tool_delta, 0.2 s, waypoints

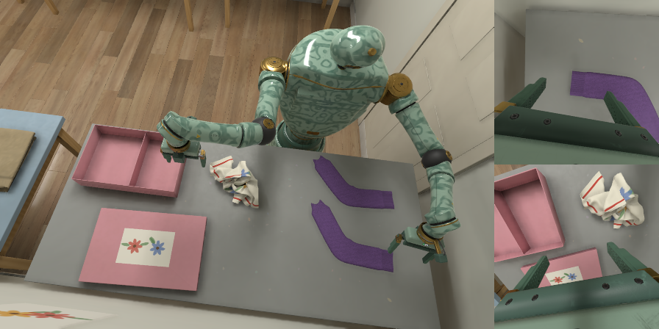R -168 840 403, 0 100 0, 99 0 -13, 110. L 627 975 114, -5 93 -37, -96 7 28, 110. Base. Camera 1112, 4 90 43, 100 -5 0

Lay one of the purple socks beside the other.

R500500500500500500500 L485501504496491493500 B500500500
